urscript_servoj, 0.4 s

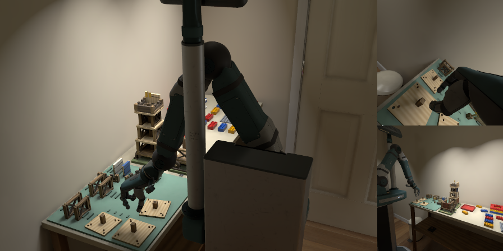R joints -94 23 137 -19 2, 10 443 112, -2 3 -100, -5 100 3, 14, tips 16 26 125, 15 67 126, 7 43 74. Torso joints 677. Base. Camera -866 -198 931, 81 39 -44, 42 -91 -3
servoj([-1.6477, 0.4079, 2.3861, -0.3295, 0.0364])
rq_move(218)
set_thumb([0.016, 0.026, 0.125])
set_index([0.015, 0.067, 0.126])
set_middle([0.007, 0.043, 0.074])
set_torso([0.677])
set_base([0.000, 0.000, 0.0000])

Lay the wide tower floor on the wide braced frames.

servoj([-1.6611, 0.5110, 2.3835, -0.4332, 0.1495])
set_thumb([0.016, 0.026, 0.124])
set_middle([0.006, 0.043, 0.074])
set_base([0.000, 0.000, 0.0003])
